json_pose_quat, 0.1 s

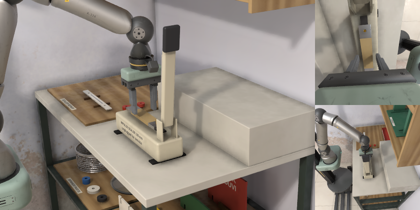R 462 -167 107, 0 0 -100, -100 -1 0, 50. Base. Camera -122 -1436 645, 41 84 -36, 89 -46 -4
{"arm": {"position": [0.462, -0.167, 0.107], "rotation": [0.001, -0.711, 0.703, 0.000], "gripper": 0.050}, "base": [0.000, 0.000, 0.000]}

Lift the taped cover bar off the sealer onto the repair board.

{"arm": {"position": [0.462, -0.167, 0.094]}}
